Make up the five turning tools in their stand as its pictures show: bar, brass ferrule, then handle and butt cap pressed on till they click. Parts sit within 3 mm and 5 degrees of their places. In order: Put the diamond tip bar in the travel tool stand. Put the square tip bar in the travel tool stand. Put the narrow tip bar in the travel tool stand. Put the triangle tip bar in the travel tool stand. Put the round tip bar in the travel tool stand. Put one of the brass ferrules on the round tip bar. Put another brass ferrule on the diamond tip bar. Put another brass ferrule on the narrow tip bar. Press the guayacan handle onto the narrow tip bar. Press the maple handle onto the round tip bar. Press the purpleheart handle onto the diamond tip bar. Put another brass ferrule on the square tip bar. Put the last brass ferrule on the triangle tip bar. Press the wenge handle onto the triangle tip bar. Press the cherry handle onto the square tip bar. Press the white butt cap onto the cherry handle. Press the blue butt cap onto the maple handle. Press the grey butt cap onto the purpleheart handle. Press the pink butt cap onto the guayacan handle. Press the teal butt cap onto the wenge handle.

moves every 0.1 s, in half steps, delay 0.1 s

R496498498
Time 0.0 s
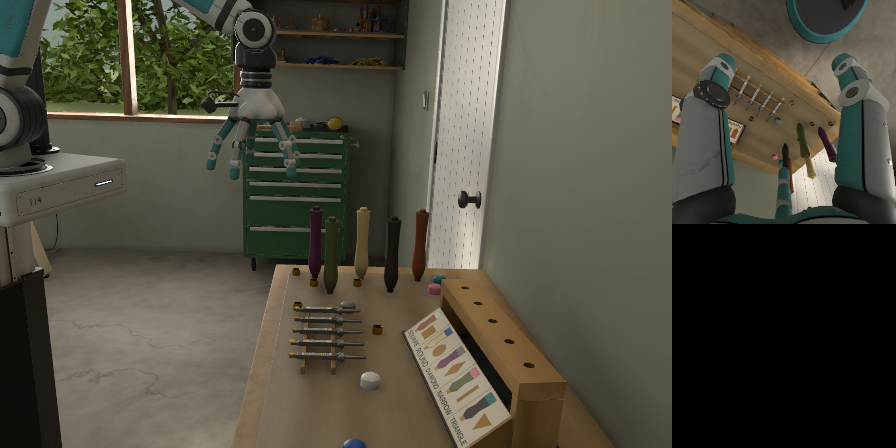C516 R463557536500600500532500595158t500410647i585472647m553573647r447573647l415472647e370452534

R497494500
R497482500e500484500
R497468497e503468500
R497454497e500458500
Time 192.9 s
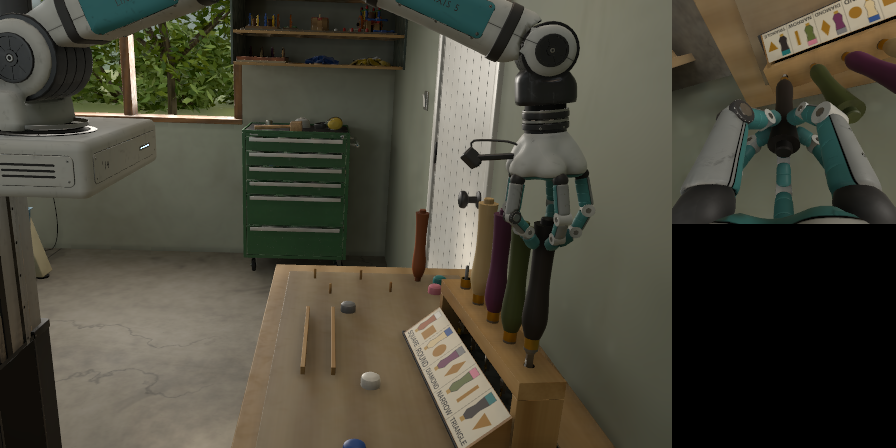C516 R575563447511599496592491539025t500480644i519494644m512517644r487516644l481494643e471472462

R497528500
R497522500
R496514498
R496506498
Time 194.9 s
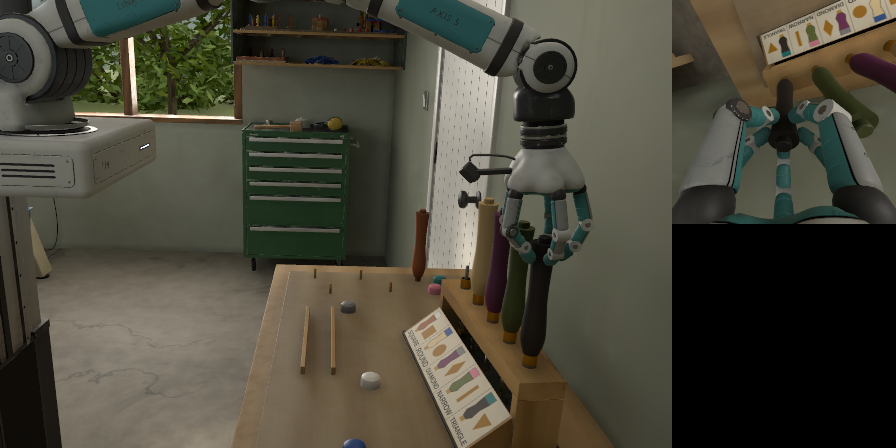C516 R575566447511599496592491539031t500477644i522492644m514519644r485519644l478492644e471473462

R483442502m499498499r502498499
R470452503l502501499
R453470505i498501499
R443482506m498498499l503501499
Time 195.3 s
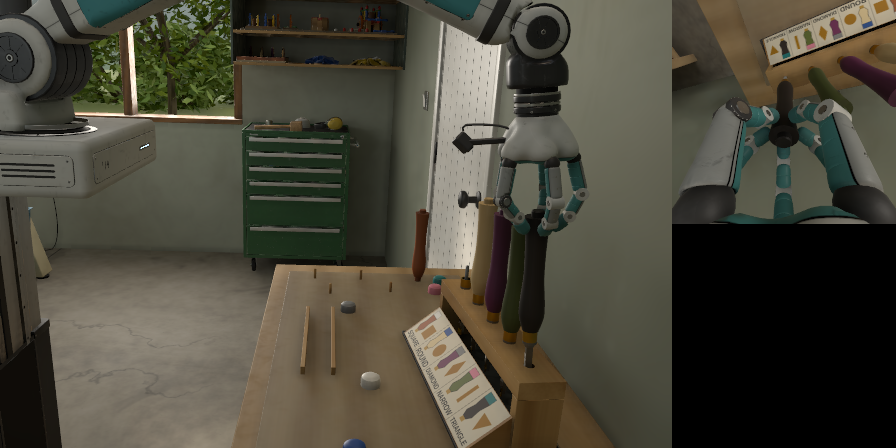C516 R569557448511599496592491539031t500477644i522492644m514519644r486519644l478492644e466462463

R442488508
R447490508t500502500
R457494507t500501500r507493496
R467496506i500500501m498496498r512487493l504501497
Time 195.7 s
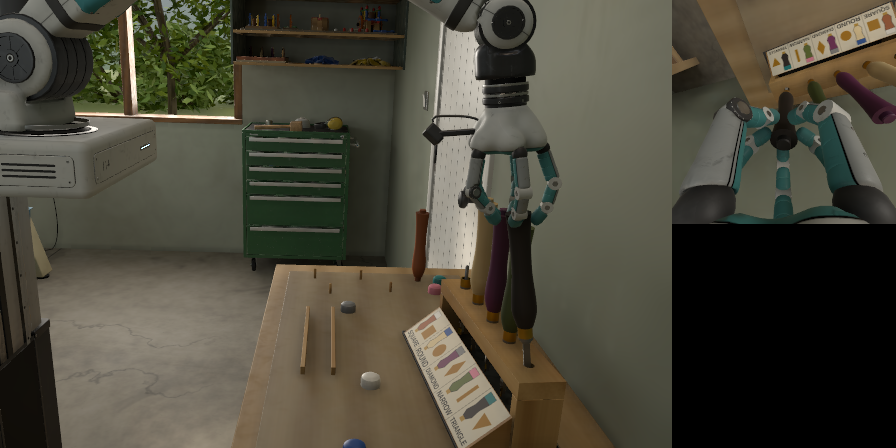C516 R560555449512599496592490539039t500478644i520493643m514519645r476530649l478492645e459452464

R479498503r515483491l504502497
Rr517481490
R490500504m498498499r519479489
Rr520477487
Rm497498499r521475485l503503498 B500501500
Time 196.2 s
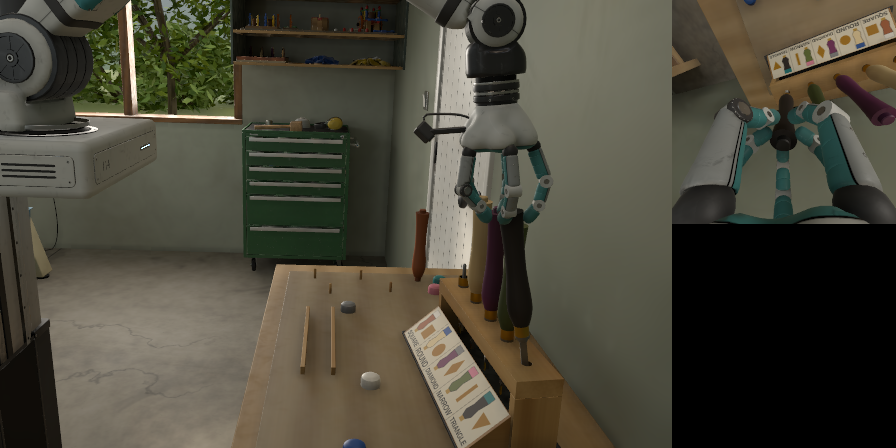C516 R559555449512599496592490539037t500479644i520493644m514517644r477529648l479491643e458451464

Rm497499499r522474483l503504498 B500507500
Rr523474482l503505498 B499519501
Rr525473481l503506499 B499533501
Rm498501500r527473479 B499545501
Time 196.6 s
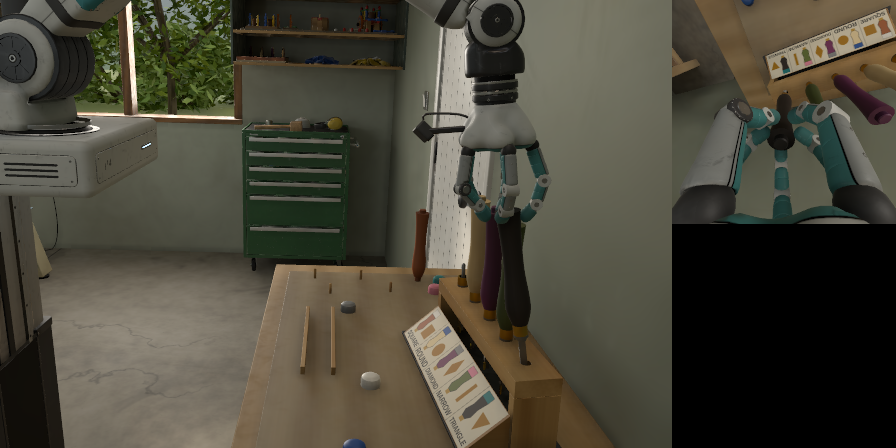C516 R558555453512599496592490538035t500479644i520493644m512516643r475524647l477487644e457451471

Rm501501501r528473478l506509497 B499553502
Rm501501501r525475478l511515495 B498557502
Rt500498501i503499500m503503501r498502503l507507497 B498557502
Rt500496502i505499501m503504502r486518516l496498502 B499554501
